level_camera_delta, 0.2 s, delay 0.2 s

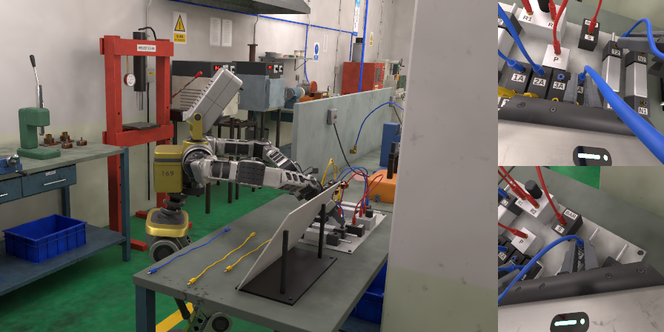R 364 594 1746, 69 70 20, 28 0 -96, 13. L 306 595 1874, 63 70 -34, -48 0 -88, 13. Base. Camera 672, 1 22 98, 100 -4 0

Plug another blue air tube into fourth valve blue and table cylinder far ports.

R501516500500500501487 L501517500501500502487 B500500500
